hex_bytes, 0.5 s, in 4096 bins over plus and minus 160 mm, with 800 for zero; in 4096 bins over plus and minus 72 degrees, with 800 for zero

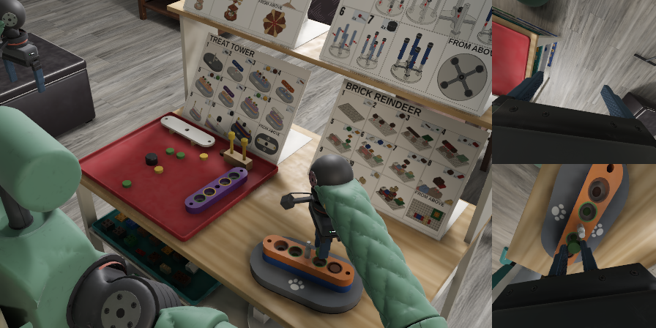R 179 875 834, 0 100 0, -15 0 99, 24. L -639 763 1384, 0 100 0, -86 0 52, 110. Camera 989, 1 61 79, 100 -1 0

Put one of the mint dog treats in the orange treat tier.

80E808815800800800D51802802800800800800000
